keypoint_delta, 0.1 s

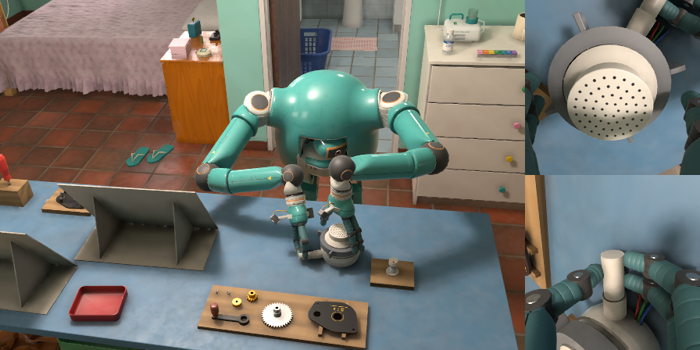R 55 1127 1202, 10 80 -60, -13 61 79, 15, tips 0 -16 144, 12 17 145, -12 17 146. L 163 1068 1216, 0 100 1, -58 -1 82, 126, tips 0 75 146, 12 -74 147, -12 -74 147. Base. Camera 1155, -4 57 82, 100 6 0

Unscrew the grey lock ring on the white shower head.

R500500500499508512503490489t500522489i500481492m500479491 L501515500512500507488500492t500499501i500500500m500501500
